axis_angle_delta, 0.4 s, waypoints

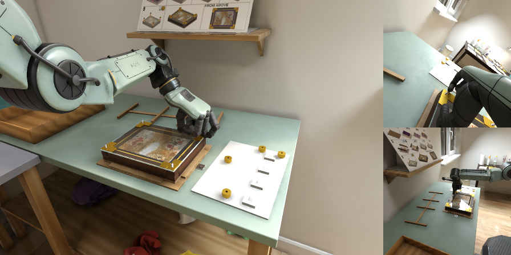R 633 218 49, 2 1 -100, 41 -91 0, 23, tips 23 27 129, 23 84 131, 8 54 76, -14 52 68. Base. Camera 242 -281 411, 53 71 -46, 79 -61 -3

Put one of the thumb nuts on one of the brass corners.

gripper: 2.8; thumb: -0.1 -0.3 0.0; index: -0.1 0.4 0.0; middle: 0.0 0.0 0.9; ring: 0.0 -0.2 0.8
base: 0.0 0.0 0.0
